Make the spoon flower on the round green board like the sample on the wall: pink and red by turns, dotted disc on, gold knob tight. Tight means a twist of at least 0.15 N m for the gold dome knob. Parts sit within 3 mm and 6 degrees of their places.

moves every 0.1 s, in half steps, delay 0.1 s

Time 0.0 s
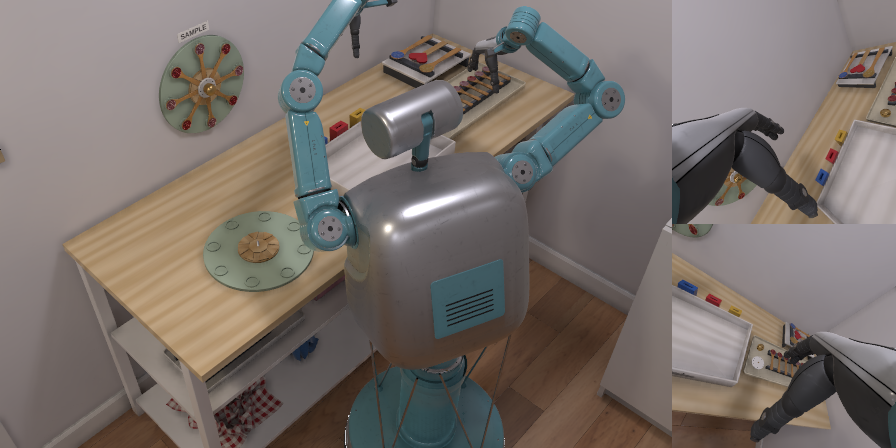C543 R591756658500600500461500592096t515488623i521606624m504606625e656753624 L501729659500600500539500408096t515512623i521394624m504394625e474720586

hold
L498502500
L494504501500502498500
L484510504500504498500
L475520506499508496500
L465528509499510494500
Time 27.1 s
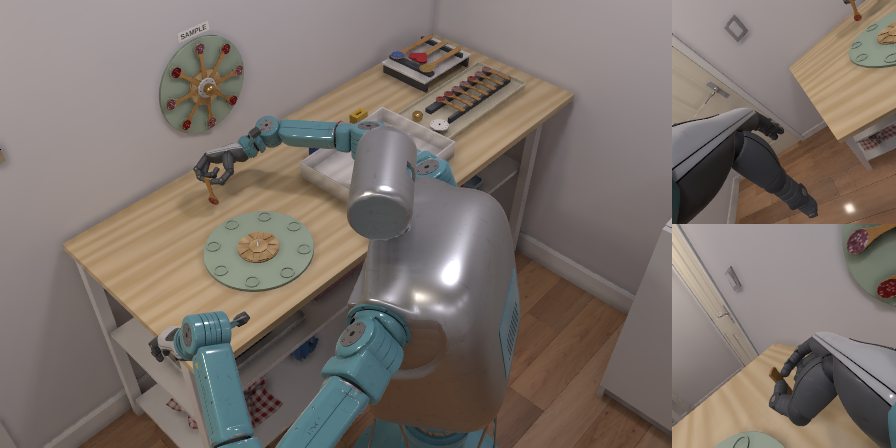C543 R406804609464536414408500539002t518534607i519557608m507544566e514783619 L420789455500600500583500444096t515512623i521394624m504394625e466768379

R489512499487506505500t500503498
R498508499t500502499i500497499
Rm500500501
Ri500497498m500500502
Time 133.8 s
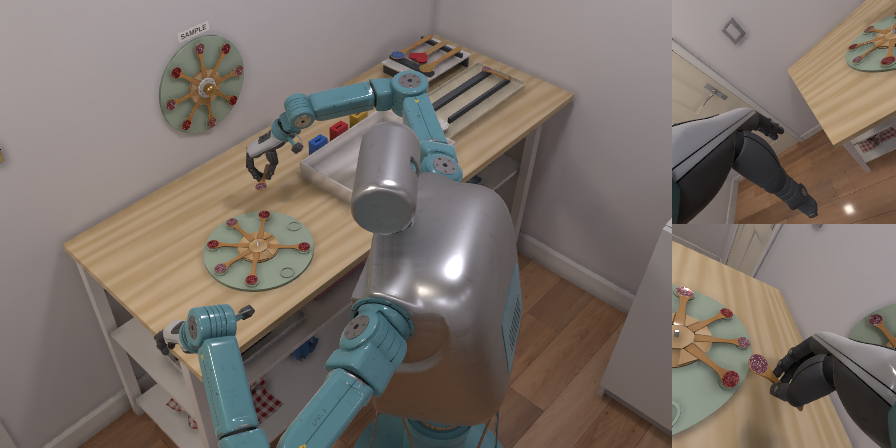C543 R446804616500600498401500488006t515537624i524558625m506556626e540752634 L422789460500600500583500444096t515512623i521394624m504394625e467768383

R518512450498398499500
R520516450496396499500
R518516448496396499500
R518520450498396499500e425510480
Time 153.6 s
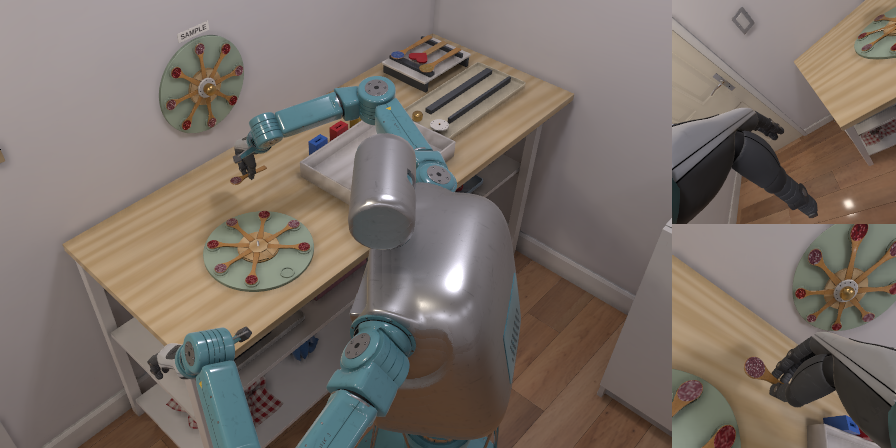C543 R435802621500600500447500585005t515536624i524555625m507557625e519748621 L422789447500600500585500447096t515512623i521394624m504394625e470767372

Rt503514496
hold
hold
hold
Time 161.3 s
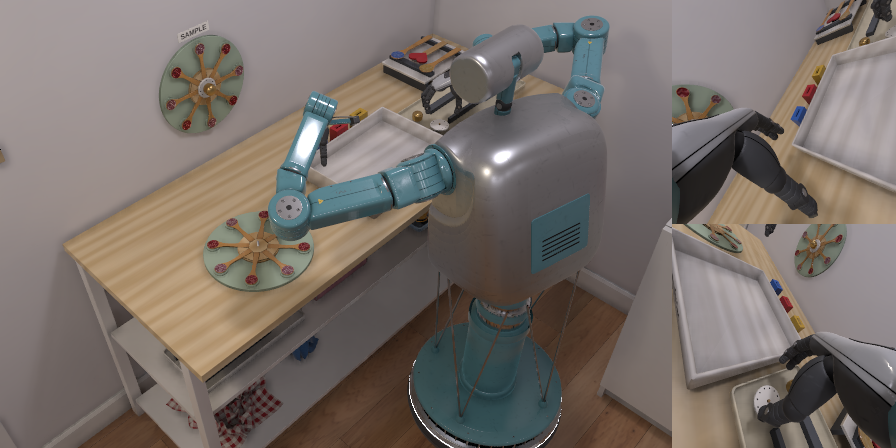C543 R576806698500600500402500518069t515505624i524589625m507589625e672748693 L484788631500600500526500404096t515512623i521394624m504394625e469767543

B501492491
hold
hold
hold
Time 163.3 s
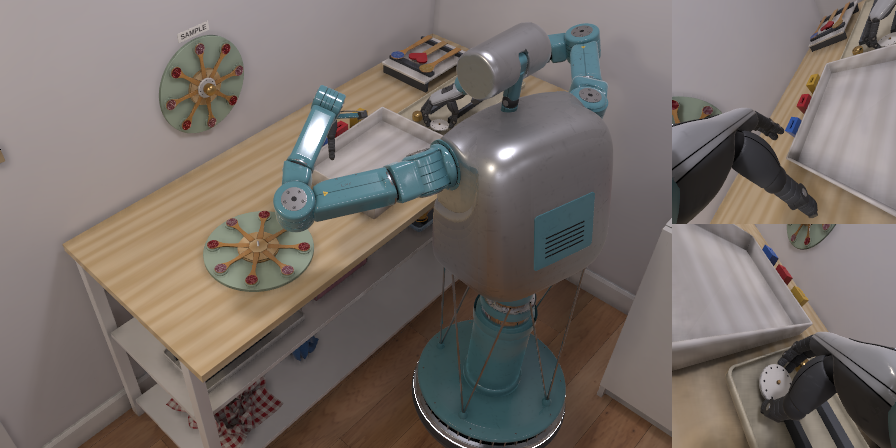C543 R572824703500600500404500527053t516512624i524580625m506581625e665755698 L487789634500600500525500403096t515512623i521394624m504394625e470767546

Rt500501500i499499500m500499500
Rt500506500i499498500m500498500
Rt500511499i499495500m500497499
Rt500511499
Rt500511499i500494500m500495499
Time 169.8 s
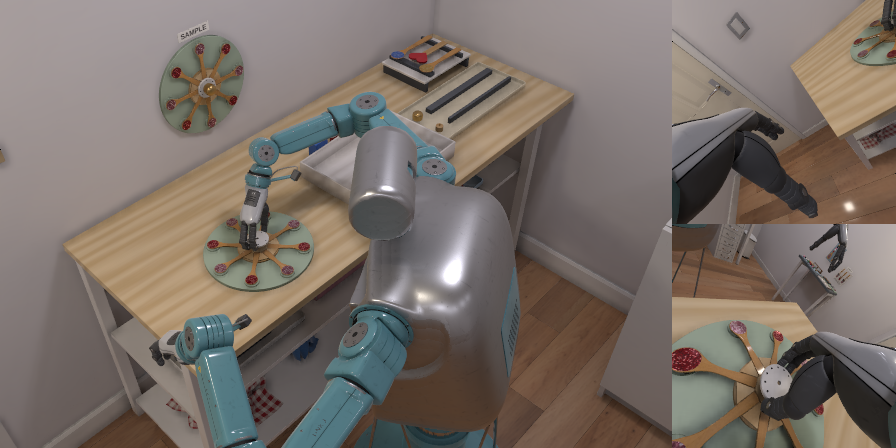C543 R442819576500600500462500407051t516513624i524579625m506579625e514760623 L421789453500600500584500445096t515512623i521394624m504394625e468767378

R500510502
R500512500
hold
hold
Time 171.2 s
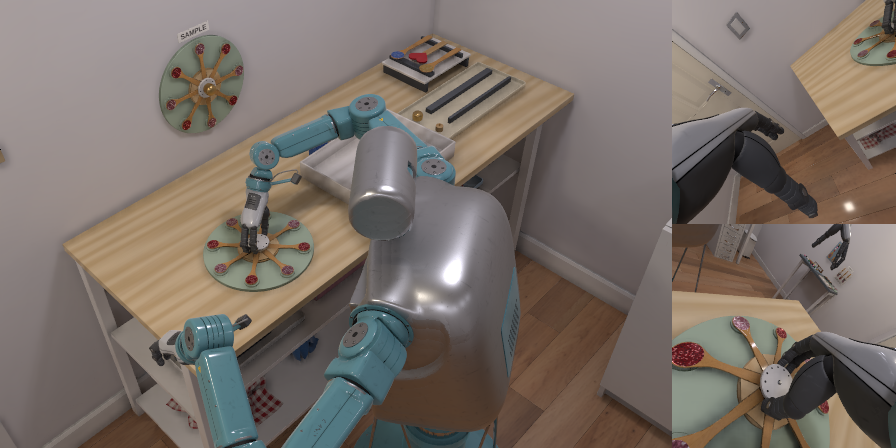C543 R442822576500600500462500408051t516514625i524579625m506580625e514762623 L421789453500600500584500445096t515512623i521394624m504394625e468767378

R500502500t500499500i500501500m500501500
Rt500499500i500501500m500501500
Rt500498500i500502500m500502500
R500498500t500498500i500502500m500502500
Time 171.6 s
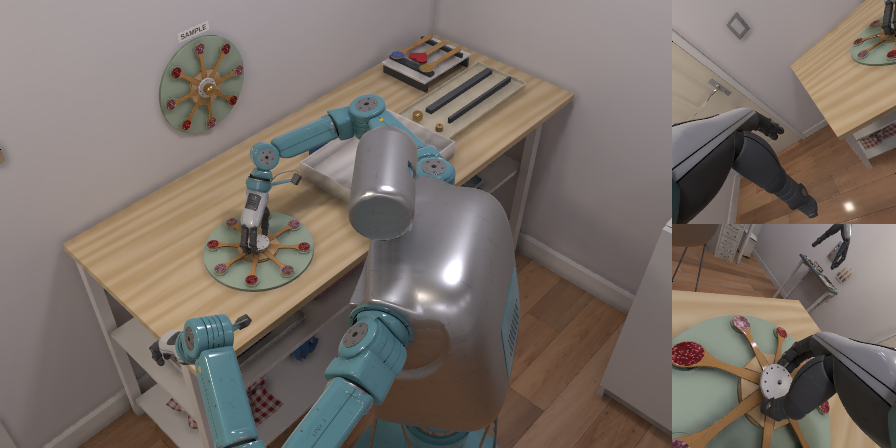C543 R442823576500600500462500408054t516512625i524581625m506581625e514762623 L421789453500600500584500445096t515512623i521394624m504394625e468767378

R500490500t500494500i500506500m500505500
R498474500t500495500e502484501
R493436496498500500500e498468499
R483404490t499499500e488458493
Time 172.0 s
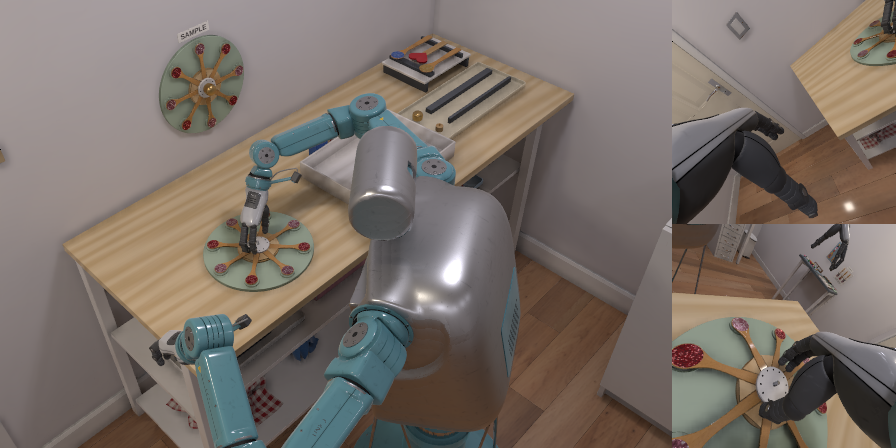C543 R442820577500600500462500408063t516508625i524586625m506585625e514761623 L421789454500600500584500445096t515512623i521394624m504394625e468767378

R466410480
R456438474
R468470481
R488490493
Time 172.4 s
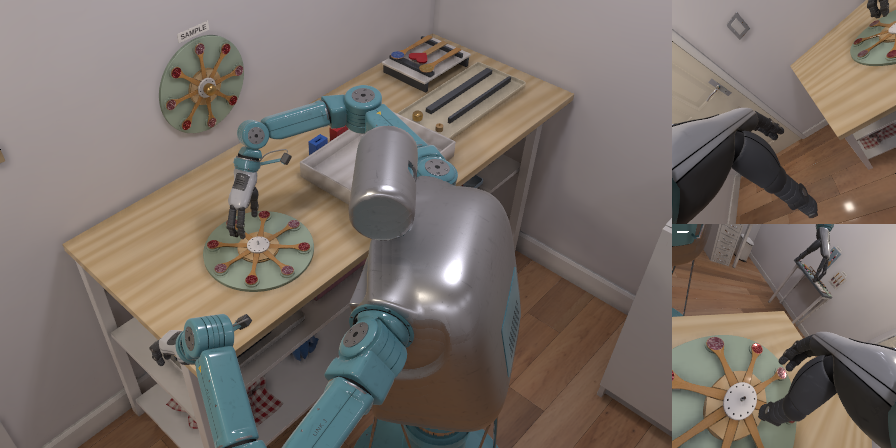C543 R435802572500600500462500407065t515507625i524587625m506586625e508753619 L421789453500600500584500445096t515512623i521394624m504394625e468767378

hold
hold
R500500500
hold
B500497497
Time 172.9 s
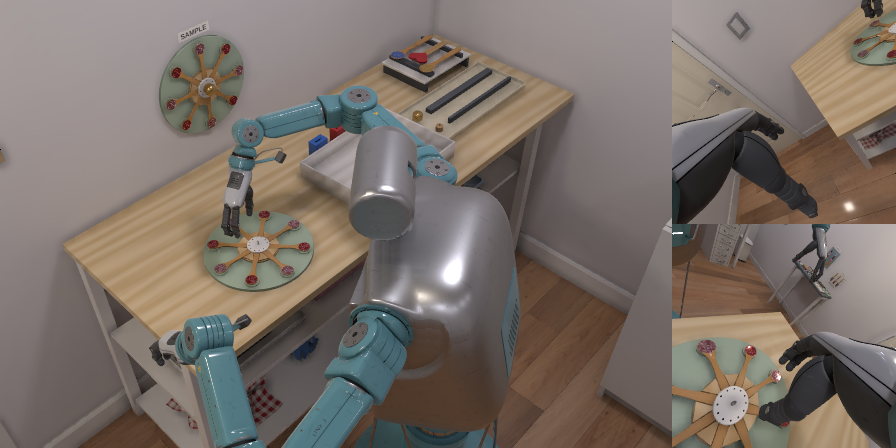C543 R434802572500600500462500407065t515507625i524587625m506586625e507753619 L421789454500600500584500445096t515512623i521394624m504394625e468767378

B501491490
B502481480
B502471470
B503462460
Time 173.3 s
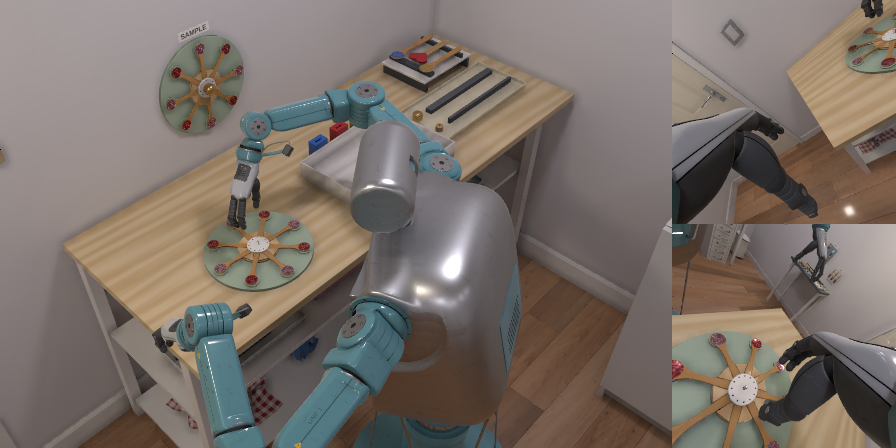C543 R441802586500600500457500410065t515507625i524587625m506586625e517753629 L420789468501600500580500440096t515512623i521394624m504394625e464767390

B503455452
B503448444
B503442438
B503438433
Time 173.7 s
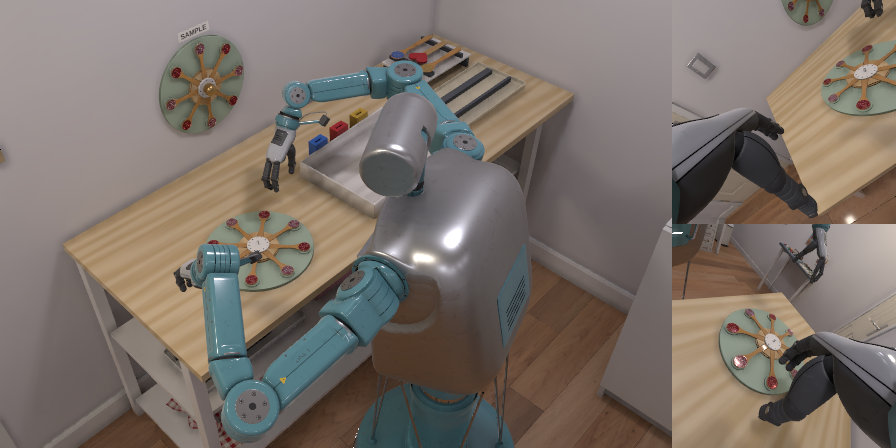C543 R465802625500600500442500418065t515507625i524587625m506586625e547753655 L425789513501600500569500428096t515512623i521394624m504394625e455767428

B503435430
B503434429
B503434429
B503435430
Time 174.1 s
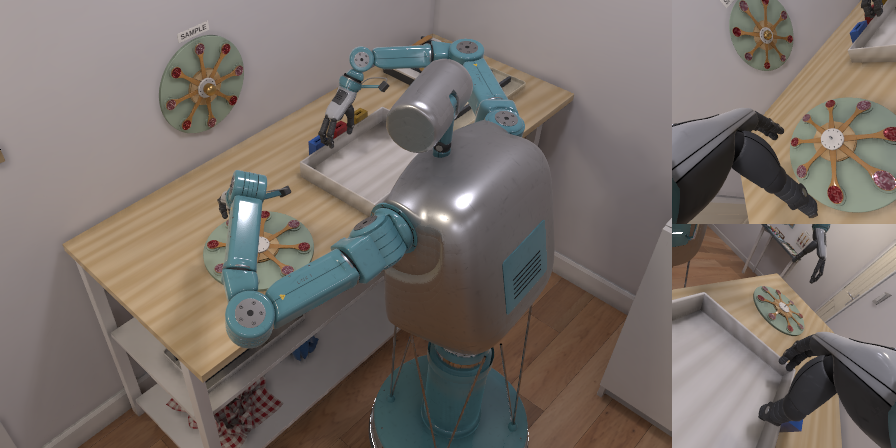C543 R506802669500600500426499433065t515507625i524587625m506586625e593753680 L443789568501600500552499414096t515512623i521394624m504394625e453767479

B503438433
B502442438
B502448445
B503455452
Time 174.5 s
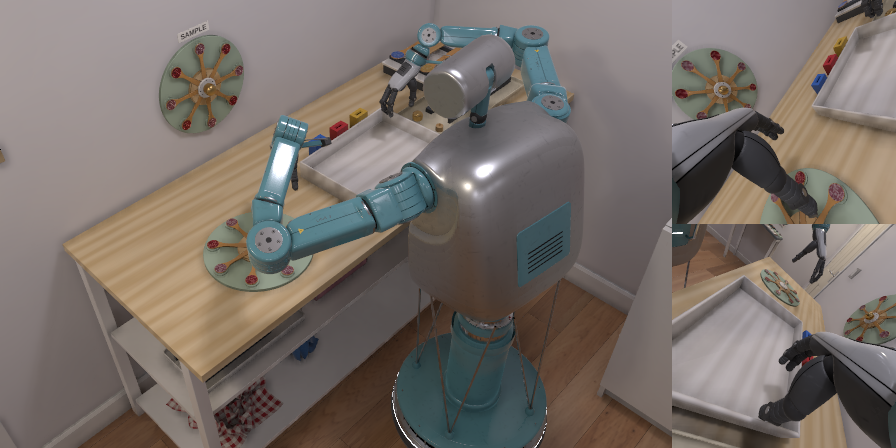C543 R550802699499600500414499448065t515507625i524587625m506586625e637753693 L468789613500600499534499406096t515512623i521394624m504394625e461767523

B503463460
B502472469
B502481479
B501491489
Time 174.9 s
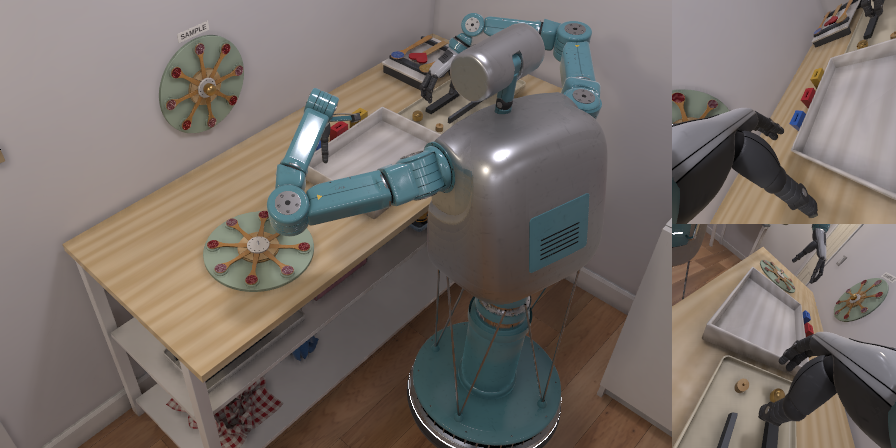C543 R575802711499600500410499457065t515507625i524587625m506586625e660753697 L484788633500600500525500403096t515512623i521394624m504394625e468767546

hold
hold
hold
hold
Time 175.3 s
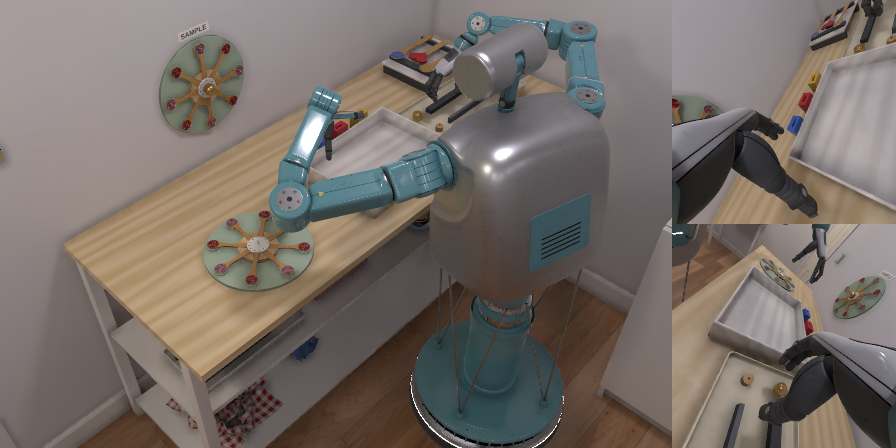C543 R575802711500600500409500458065t515507625i524587625m506586625e661753697 L485789634500600500524500403096t515512623i521394624m504394625e468767546

hold
hold
R498502500500502500500i500499500m500499500
R487510505500510500500t500504500i500495500m500495500
R473520509500522500500
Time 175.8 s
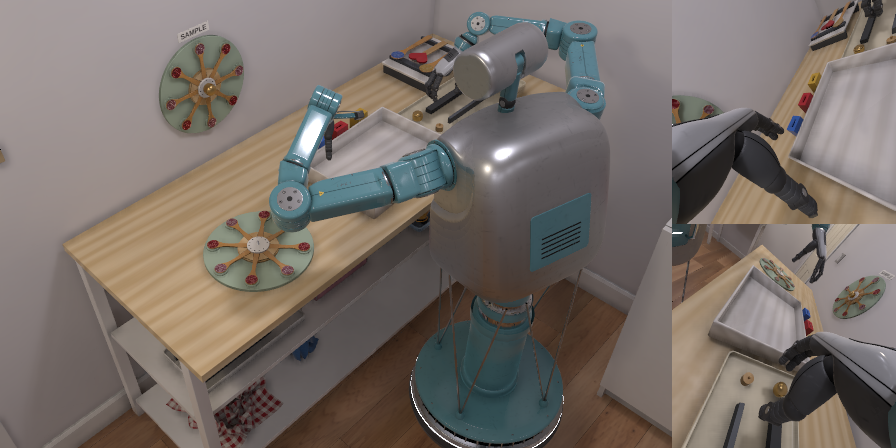C543 R575802712500600500409500458065t515507625i524587625m506586625e661753697 L485789634500600500524500403096t515512623i521394624m504394625e468767546

R451536517500542500500t500504500i500495500m500495500
R434552525500560500500t500504500i500495500m500495500
R430558526500564500500t500504500e451490504
R438556524502558500500t500504500
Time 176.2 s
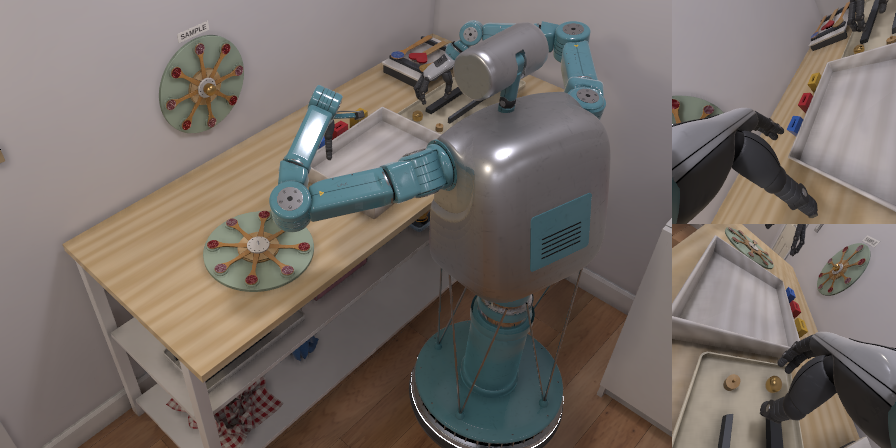C543 R564811716500600499400500492053t515511625i524580625m506579625e653753698 L485789634500600500524500403096t515512623i521394624m504394625e468767546

R458542515502542501500t500499500
R479530507500526502500t500504500i499497500m500497500
R495514503t500502500i500499500m500500499
Rt500503500i500498500m500499500
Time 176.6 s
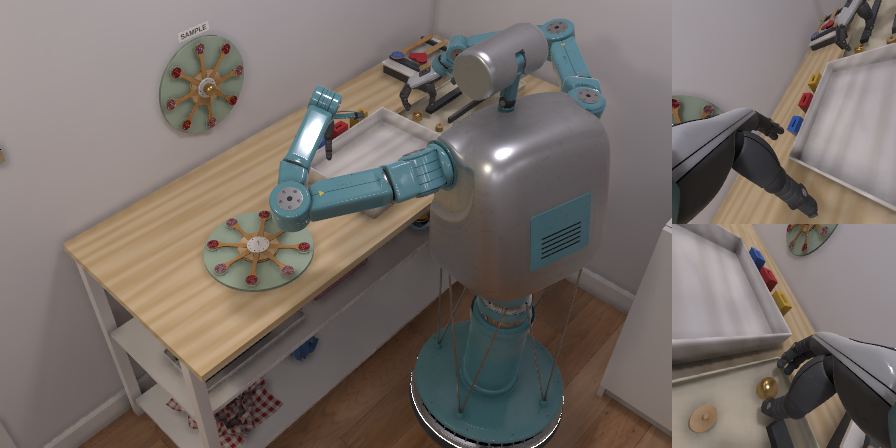C543 R556819719500600499402500519048t515514625i524577625m506577625e647752698 L485789634500600500524500403096t515512623i521394624m504394625e468767546

R500500500502500500500i500501500m500501500
hold
Rm500501500
hold
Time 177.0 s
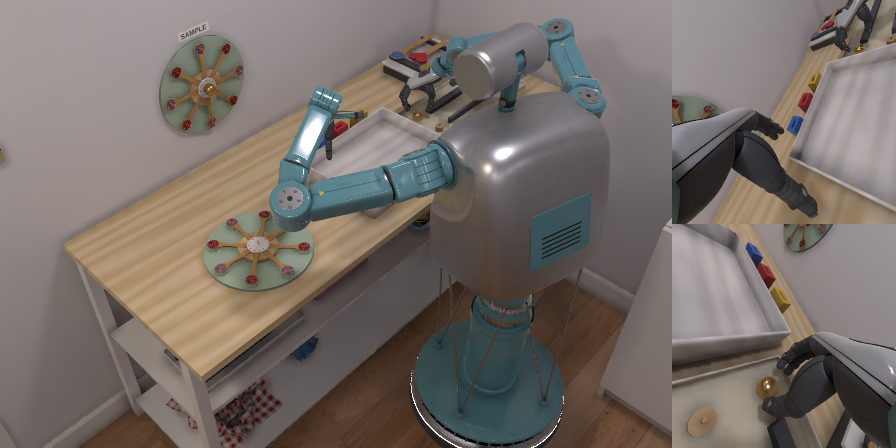C543 R556819719500600500402500519047t515516625i524578625m506578625e647752698 L485789634500600500524500403096t515512623i521394624m504394625e468767546

hold
R500500498
hold
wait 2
R500518500t500505500i500495500m500495500
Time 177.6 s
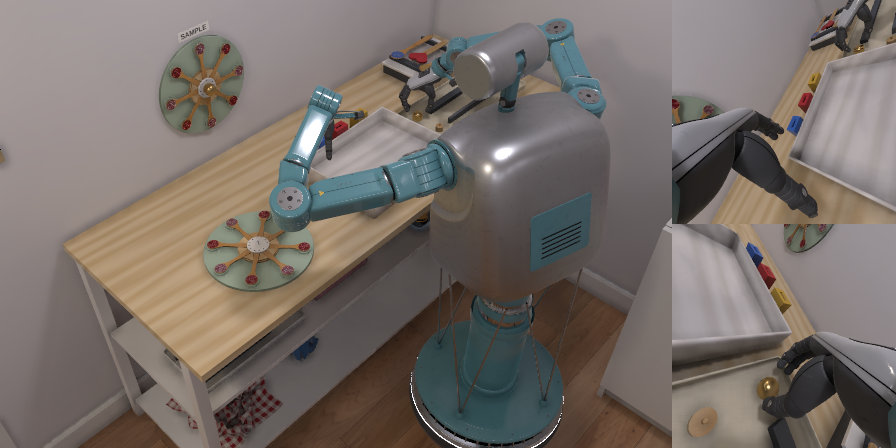C543 R556819719500600500402500519047t515516625i524578625m506578625e647752698 L485789634500600500524500403096t515512623i521394624m504394625e468767546

R500534500
R500536500t500505500i500495500m500495500
R500526500t500505500i500495500m500495500
R500514498t500505500i500495500m500495500
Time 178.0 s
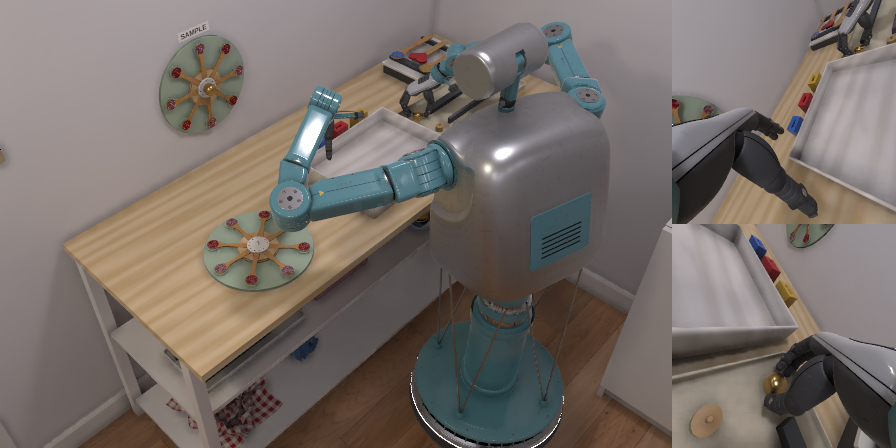C543 R556826719500600500402500519036t515521625i524572625m506572625e646755698 L485789634500600500524500403096t515512623i521394624m504394625e468767546

Rt500505500i500495500m500495500
Rt500505500i500495500m500495500
Rt500501500i500499500m500499500
Rt500509498i499497499m500497499
Rt501516495i499494498m500494497
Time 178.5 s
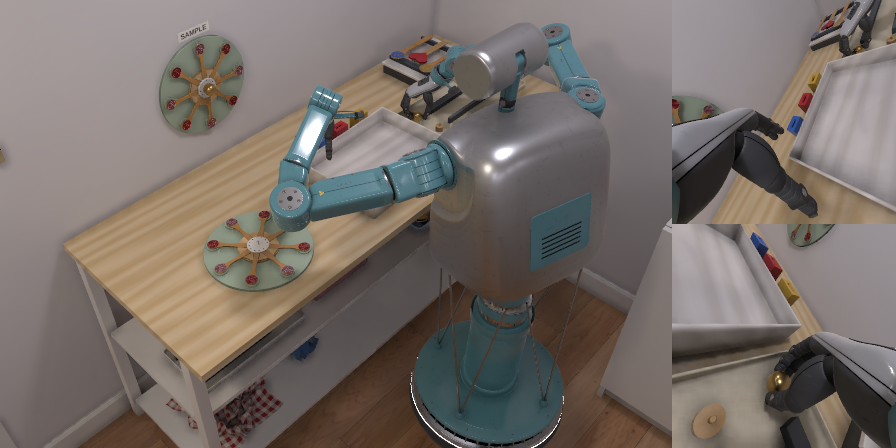C543 R556826718500600500402500519029t515524625i524568626m506568626e646756698 L485789634500600500524500403096t515512623i521394624m504394625e468767546

Rt501521493i499491497m500491496
R500492502t501519494i499490497
R500476502t501519495i499489498m500490497
R500436500e508466498
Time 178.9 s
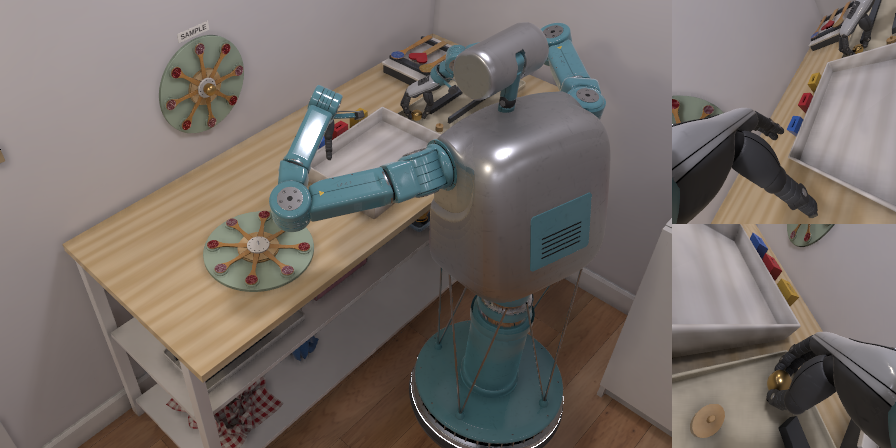C543 R556824719500600500402500519026t515527624i524568625m507568625e647755698 L485789634500600500524500403096t515512623i521394624m504394625e468767546

R500402498e511450495
R500396498e511450493
R500412500e507464494
R500450500e503482497
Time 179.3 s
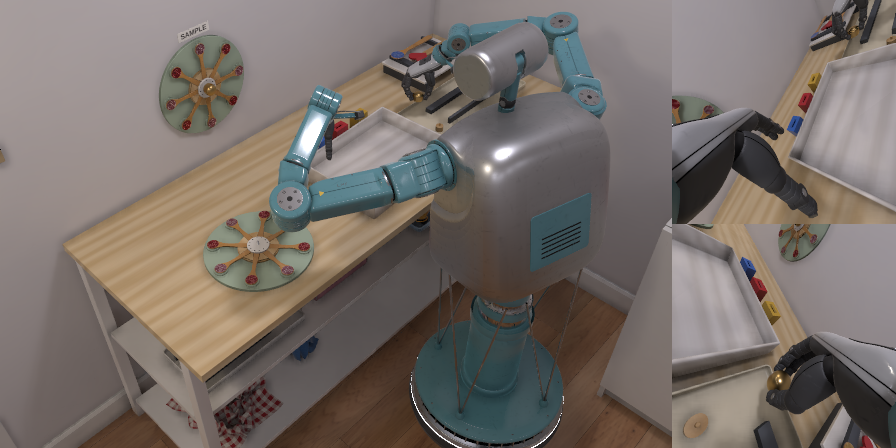C543 R556804718500600500402500519026t515526624i524567626m507568625e649745697 L485789634500600500524500403096t515512623i521394624m504394625e468767546

Re500490498
hold
hold
B500501501
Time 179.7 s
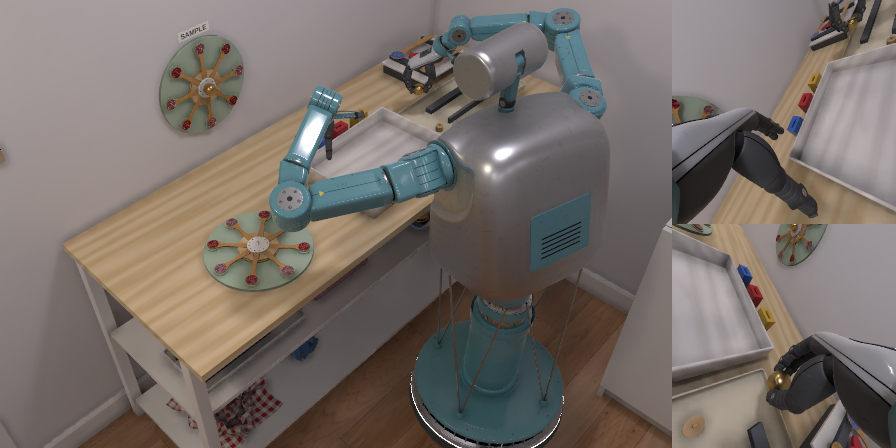C543 R556802718500600500402500519026t515526624i524567626m507568625e649744697 L485789634500600500524500403096t515512623i521394624m504394625e468767546

B500505505
B500511514
B499520525
B499528536
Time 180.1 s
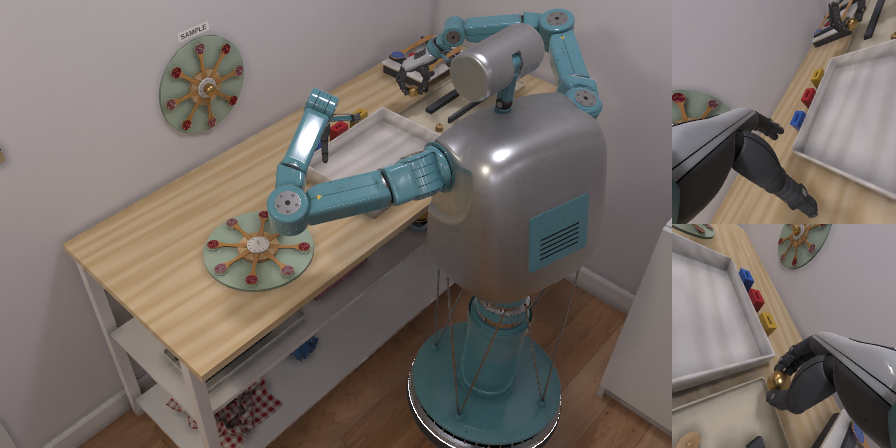C543 R546802714500600500401500515026t515526624i524567626m507568625e639744696 L479789627500600500528500404096t515512623i521394624m504394625e465767538

B499535545
B498542553
Rt503519495i498490497 B497548560
B497552566
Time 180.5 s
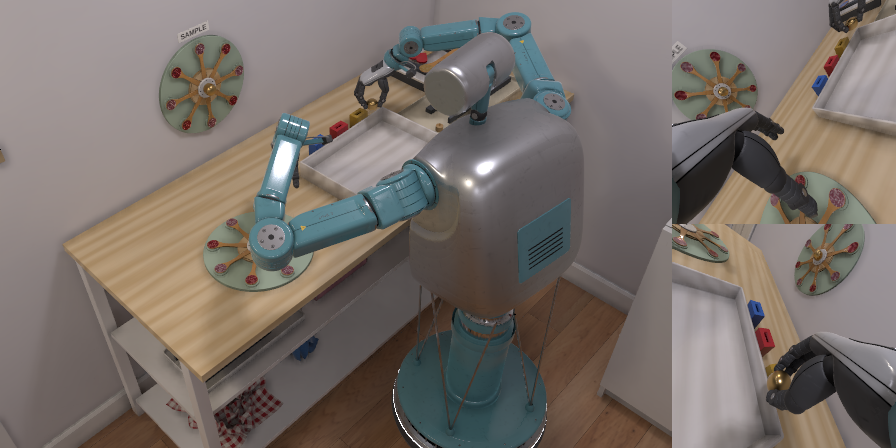C543 R509802693500600500400500499026t515526624i524567626m507568625e604744690 L456789596500600500543500410096t515512623i521394624m504394625e457767506

B496556571
B495559574
B495561577
B495561578
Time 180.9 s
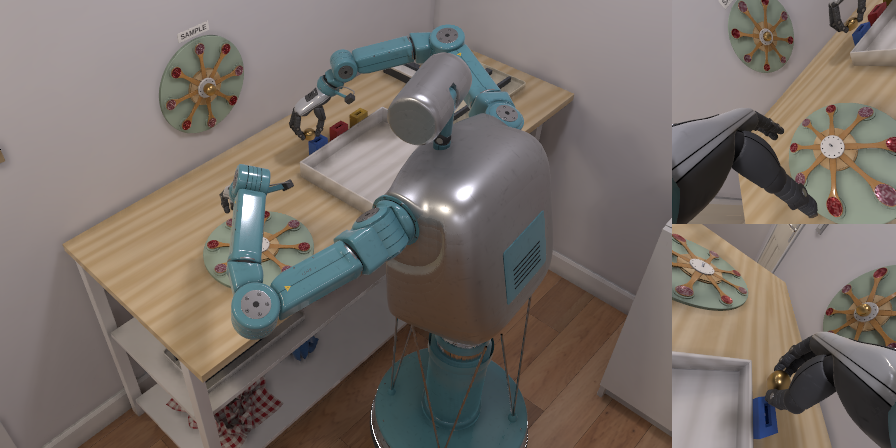C543 R462802652500600500403500476026t517526624i524567626m507567625e556744671 L433789545500600500563500422096t515512623i521394624m504394625e455767459

B496560577
B496559575
Rt500520495 B496556571
B496552567
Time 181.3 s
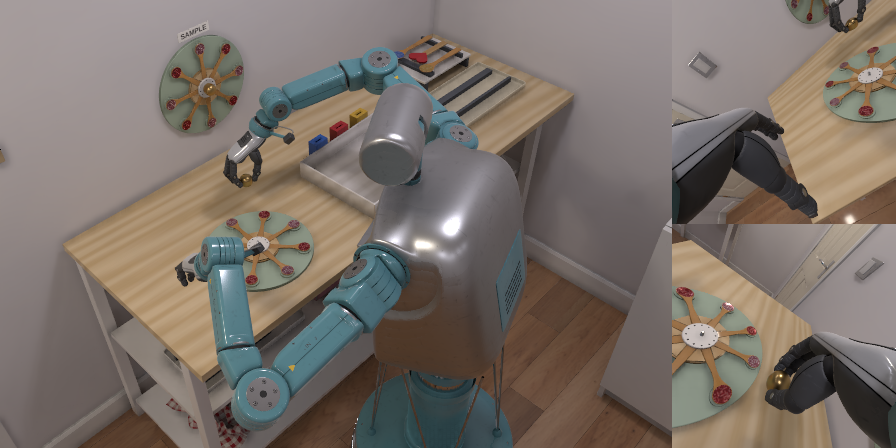C543 R426802601500600500411500454026t517526624i524567626m507567625e512744641 L422789490500600500579500439096t515512623i521394624m504394625e463767411

B497548561
B498542553
R500500502 B498536545
R501500504498500500500 B499529537
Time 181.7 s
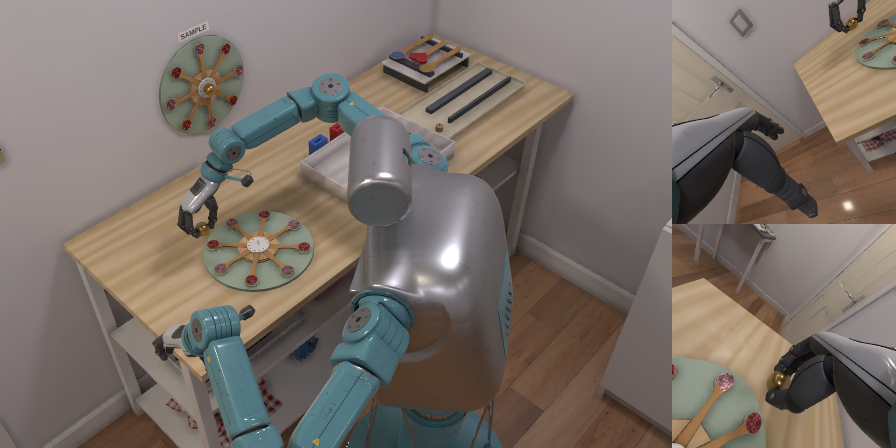C543 R408802559500600501420500440026t516526625i524567626m507567625e486744613 L423789450500600500588500453096t515512623i521394624m504394625e477767379

B500521527
B500512516
B500505506
hold
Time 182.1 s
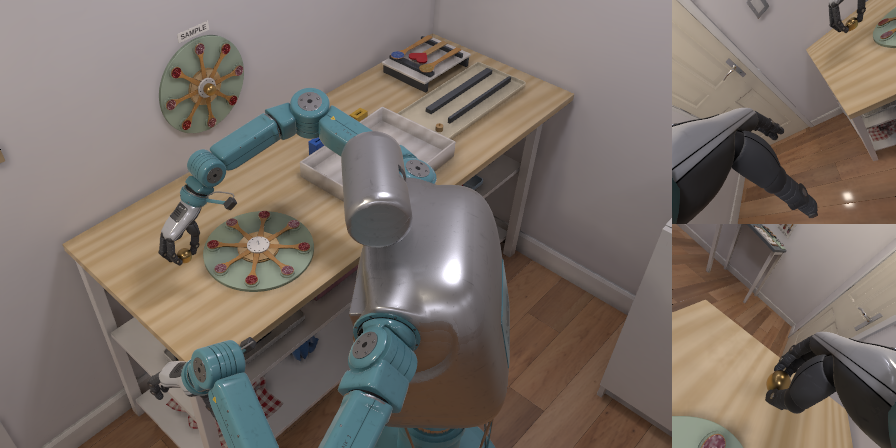C543 R403802545500600500423500436026t516526625i524567626m507567625e478744603 L424789436500600500591500458096t515512623i521394624m504394625e482767368

hold
hold
hold
hold
Lt517491502i501493497m500497500
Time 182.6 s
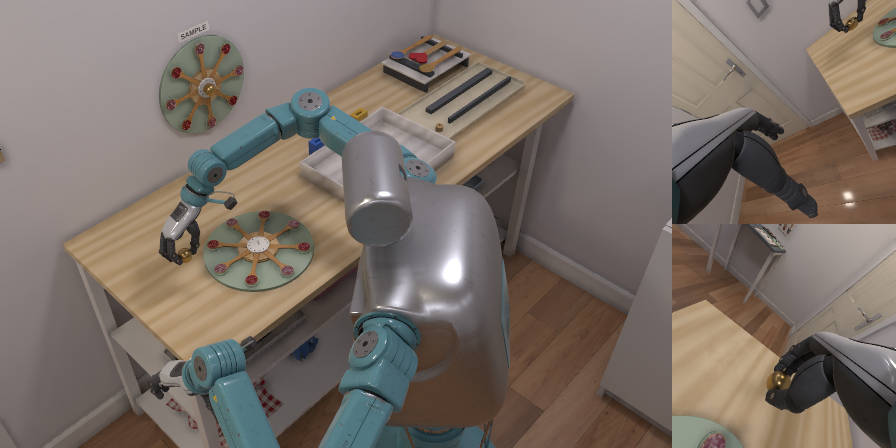C543 R403802545500600500423500436026t516526625i524567626m507567625e479744604 L424789437500600500591500458096t515512623i521394624m504394625e482767369

Lt548461497i502480490m500484497
Lt560431479i504471482m500471491
Lt539411459i505469476m500462481
Lt500419455m500470481
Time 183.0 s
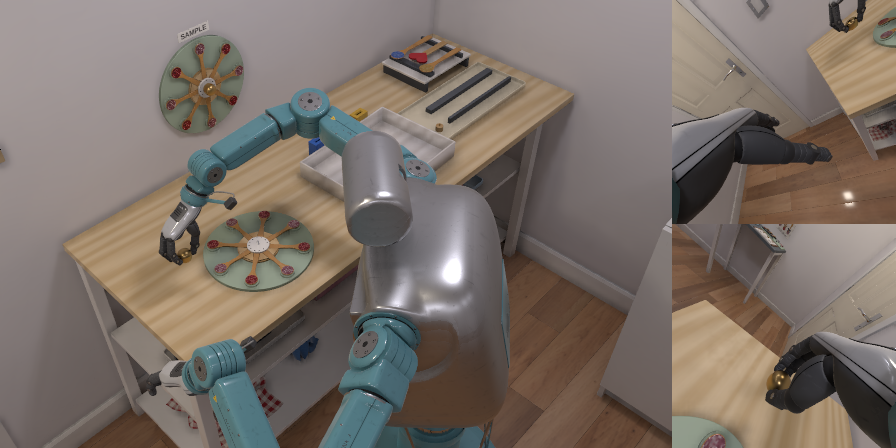C543 R403802545500600500423500436026t516526625i524567626m507567625e479744603 L424789436500600500591500458069t578451607i525367609m504365617e482767368

Lt482448469m500484488
Lt481474484i501495494m500492493
Lt489489493
L499500502t493496498
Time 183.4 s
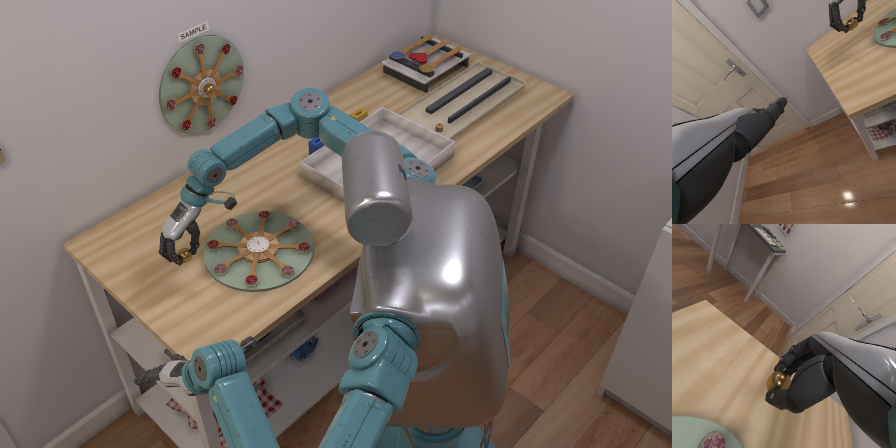C543 R403802545500600500423500436026t516526625i524567626m507567625e479744603 L424789436500600500591500458030t561399575i526360602m504347603e482767368

R509500502 L495500514t496498500
R517502504500496500500 L491502529500502500500
R530502505500476500500 L483508554500512500500
R543504506500452500500 L473514575500526502500
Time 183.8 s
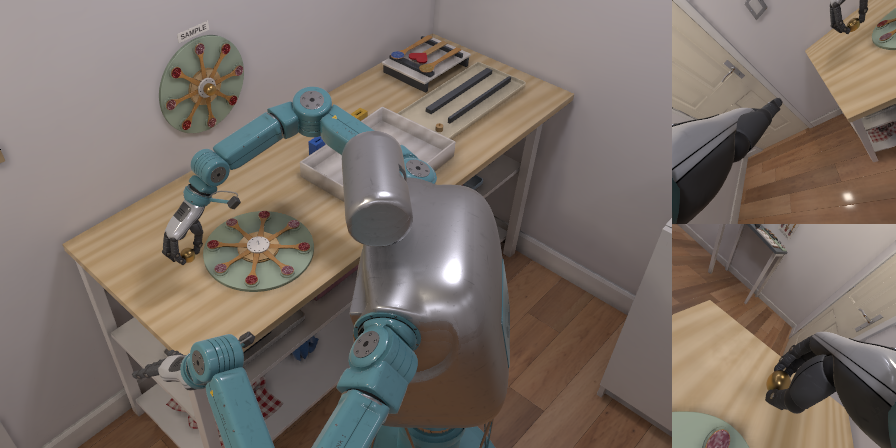C543 R407802546500600500428500430026t516526625i524567626m507567625e480745606 L422789443500600500589500455028t556396574i527360601m504346602e474772373

R554506511500424498500e510556522 L468520595500542502500
R561506514500402498500e498560509 L467524607500552502500
R563508519500388498500e487544491 L469530615500558502500
R562508526500384500500e481526480 L474534618502560501500
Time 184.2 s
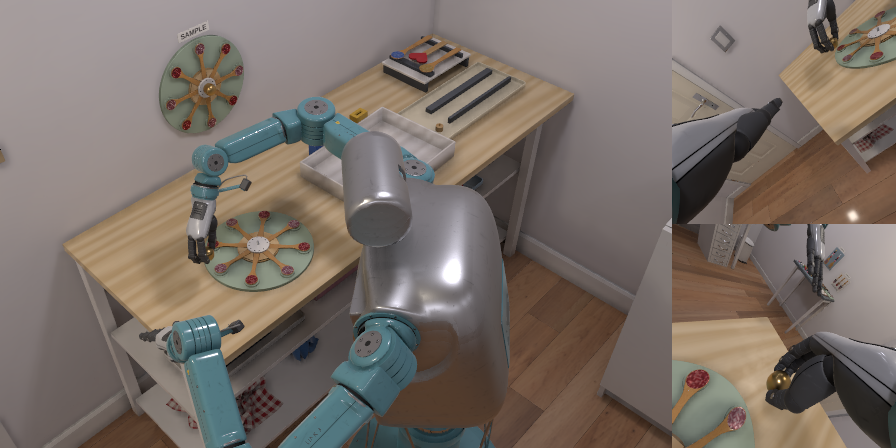C543 R419804549500600500486500401026t516526625i524567626m507567625e481756608 L415794465500600500567500426028t556396574i527360601m504346602e459781389

R562508532500384498500e472516472 L482536618502560501500
R555512540500384498500e469508467 L487538619502562501500
R547514546501382498500e470498462 L492542617502562501500
R544514551501382498500e475496465 L498544616502560501500
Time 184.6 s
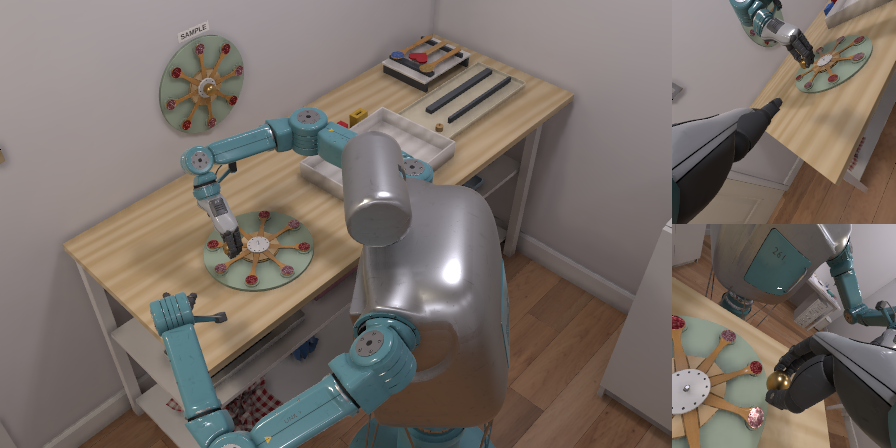C543 R431806557499600500566500425026t516526625i524567626m507567625e476758602 L412803491500600501527501404028t556396574i527360601m504346602e448786410

R536516555501384498500e481486472 L504548614502560501500
R527520559502384500500e486460477 L508552614502560501500
R521522561502384500500e494446483 L513560608502560501500
R519524561502386500500e501462496 L515566601502560501500
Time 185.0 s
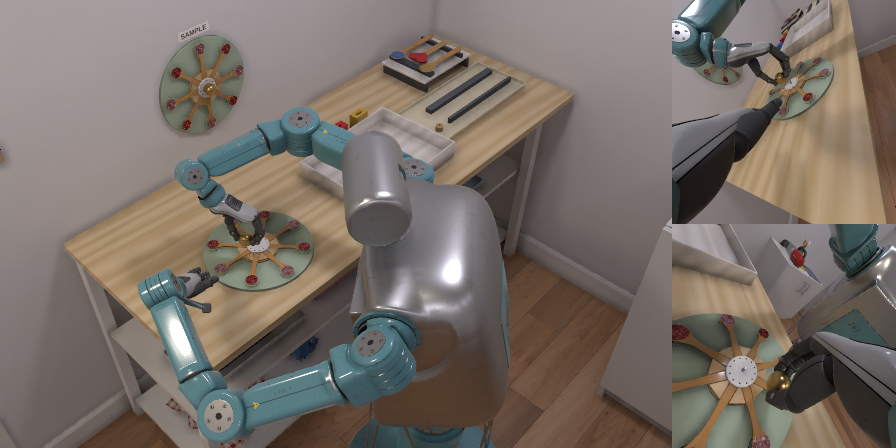C543 R438810569499600499600501500026t516526625i524567626m507567625e473751598 L414814515501600502483503402028t556396574i527360601m504346602e443788434

R515528550502406500500e506488507 L512568580502550501500
R509530535502430500500e509500512 L507564554502536501500
R504524517502460500500 L502548526500520502500
R501516506 L500532510
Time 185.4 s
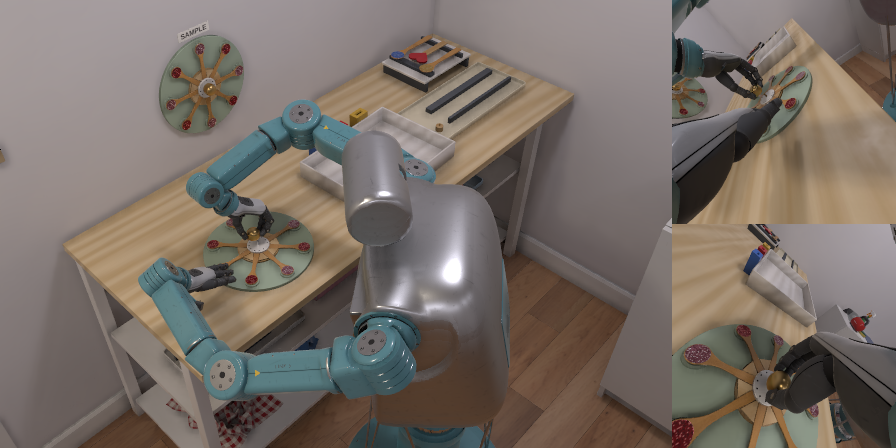C543 R440816577500600500586500551026t516526625i524567626m507567625e474750600 L416827527502600503456503410028t556396574i527360601m504346602e445788451

L499516502
hold
hold
R507502496
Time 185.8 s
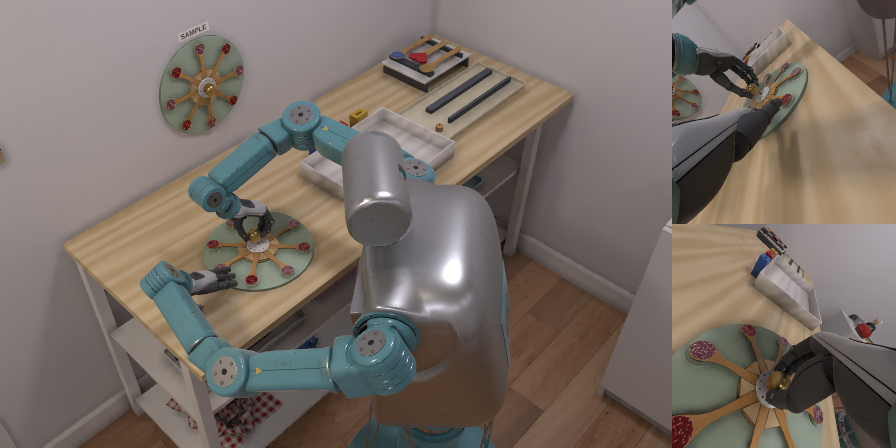C543 R440817577500600500586500552026t516526625i524567626m507567625e474750600 L416829528501600503456503410028t556396574i527360601m504346602e445789451

R513504495
R509506496
R502506500
R500508500
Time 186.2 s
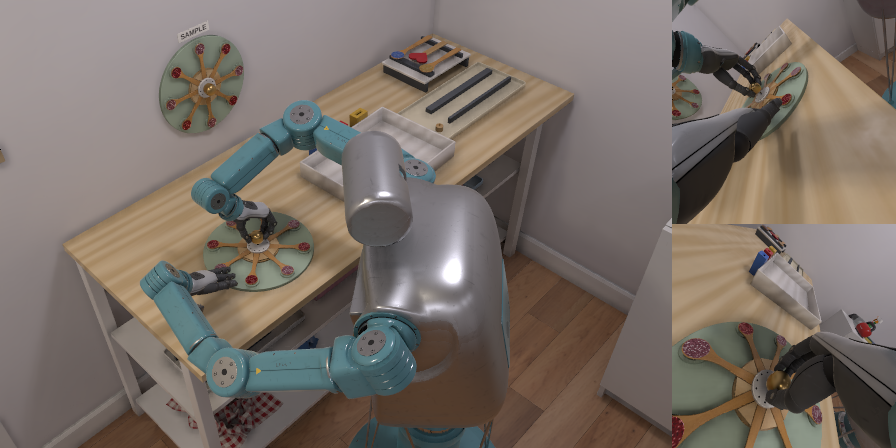C543 R442818576500600500586500552026t516526625i524567626m507567625e475751600 L416829528501600503456503410028t556396574i527360601m504346602e445789451

R500512500
R500512500
R500510500
hold
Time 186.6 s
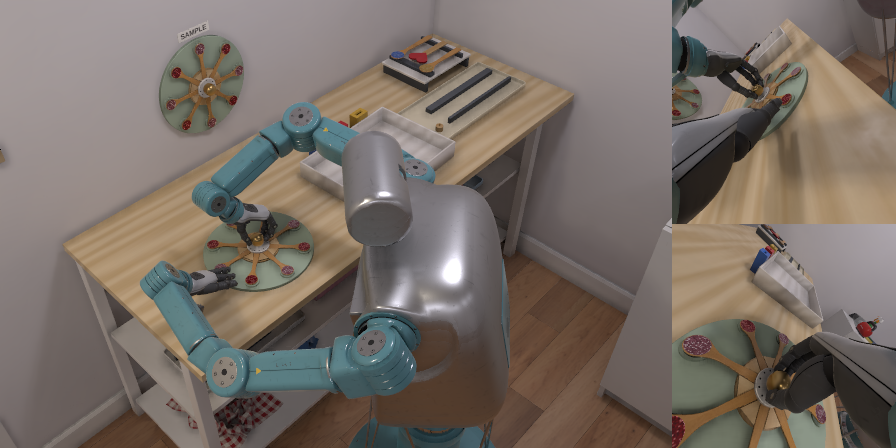C543 R442821576500600500586500552026t516526625i524567626m507567625e474752600 L416829528501600503456503410028t556396574i527360601m504346602e445789451

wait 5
R500500502
hold
hold
R500498500500506500500t500516496i499492498m499493498 L507510496
R502498500500514500500t499513497i499493498m499495498 L513522493500498500500
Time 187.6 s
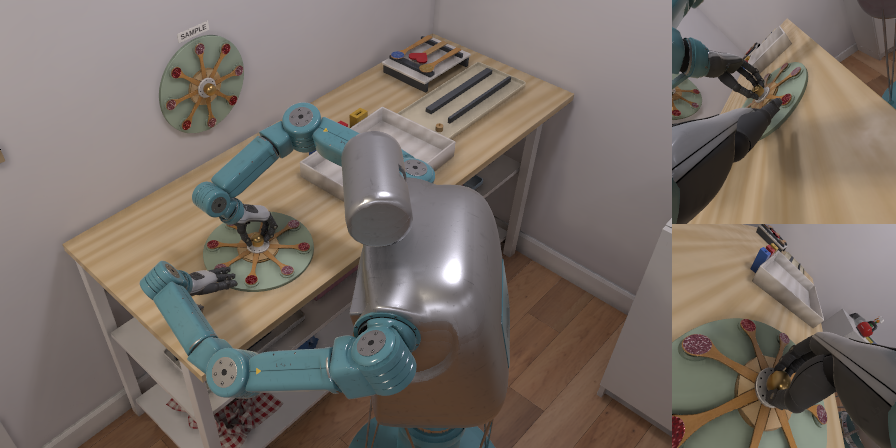C543 R442821576500600500586500552026t516526625i524567626m507567625e475752600 L416829528501600503456503410028t556396574i527360601m504346602e445789451

R502498500500520500500t499511497i499494498m500496498 L511526493
R500498500500526500500t500509498i499495499m500496499 L504522499
R500500500500540500500t501508498i499496499m500496499 L500522500m500503503
R500500500500554500500t502507498m500496499e506502507 L500524500500500500500i500497496m500503503
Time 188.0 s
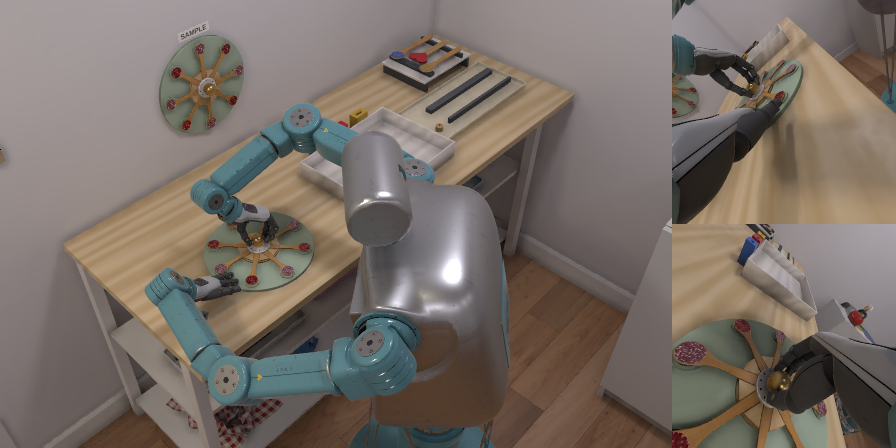C543 R442821576500600500593500536027t514525625i524567626m506568626e475754601 L418834527501600504457504410029t556396574i527359600m504345601e447792449

R500500500500578500500 Li500497496m500503503
R500500500500600500500t501507499i499496499 L502516500i500498496m500502502
R498500500500612500500t501506499m500497499e535510541 Li500498497
R498500500500614502500 Li500499497m501504504
